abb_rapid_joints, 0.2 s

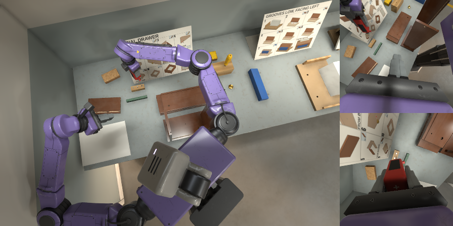R joints 90 32 93 74 51 115 95, 600 -176 1070, -1 -1 -100, -100 3 1, 46. L joints 85 49 118 109 89 100 -70, 431 72 1230, -12 -62 -78, -98 22 -2, 0. Torso joints 839. Base. Camera 118 2 2008, 18 -16 -97, -69 -72 -1
T_ROB_R: MoveAbsJ [90.5,32.2,93.2,73.9,51.2,115.0,95.4], vmax, fine, tool0;
T_ROB_R: g_MoveTo 46.2;
T_ROB_L: MoveAbsJ [85.3,49.3,118.3,109.2,88.9,100.2,-69.7], vmax, fine, tool0;
T_ROB_L: g_MoveTo 0.0;
Set_torso [839.4];
Set_base [0.0,0.0,0.0];

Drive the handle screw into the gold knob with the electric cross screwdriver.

T_ROB_R: MoveAbsJ [90.6,32.5,93.2,74.3,51.2,115.2,95.5], vmax, fine, tool0;
T_ROB_R: g_MoveTo 36.3;
T_ROB_L: g_MoveTo 0.3;
Set_base [0.0,0.0,-0.1];
